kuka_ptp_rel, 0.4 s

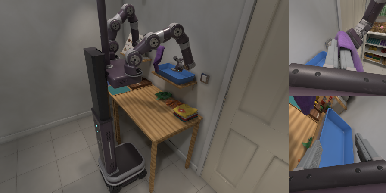R joints 21 49 7 100 -104 -76 146, 497 -131 496, 22 92 -32, 57 14 81, 74. L joints -5 12 26 134 -51 -82 169, 417 -16 622, 56 -82 -6, -80 -53 -29, 7. Torso joints 976. Base. Camera -447 -1108 951, 48 72 -50, 84 -54 2

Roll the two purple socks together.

R: PTP_REL {A1 0.67, A2 6.75, A3 -0.59, A4 -4.30, A5 -14.42, A6 -14.12, A7 16.39}
L: PTP_REL {A1 0.00, A2 0.04, A3 -0.01, A4 -0.05, A5 0.00, A6 0.02, A7 0.02}
